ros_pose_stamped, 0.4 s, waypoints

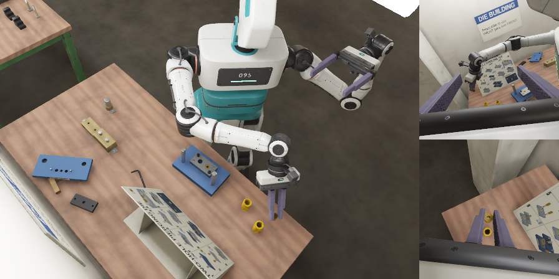R 642 49 240, 57 4 -82, 6 -100 0, 19. L 282 251 491, 51 -85 -15, -85 -47 -22, 128. Base. Camera 983 -286 1283, -53 12 -84, 10 99 7
right_pose: {position: {x: 0.6420, y: 0.0491, z: 0.2395}, orientation: {x: -0.954, y: -0.029, z: -0.297, w: 0.009}}
right_gripper: {position: 0.0185}
left_pose: {position: {x: 0.2820, y: 0.2514, z: 0.4909}, orientation: {x: 0.613, y: -0.446, z: 0.600, w: 0.257}}
left_gripper: {position: 0.1280}
base: {forward: 0.0000, left: 0.0000, turn_left: 0.000}

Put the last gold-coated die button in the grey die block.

right_pose: {position: {x: 0.5215, y: -0.0326, z: 0.2451}, orientation: {x: -0.950, y: 0.107, z: -0.290, w: -0.033}}
right_gripper: {position: 0.0000}
left_pose: {position: {x: 0.2820, y: 0.2512, z: 0.4909}, orientation: {x: 0.614, y: -0.446, z: 0.600, w: 0.256}}
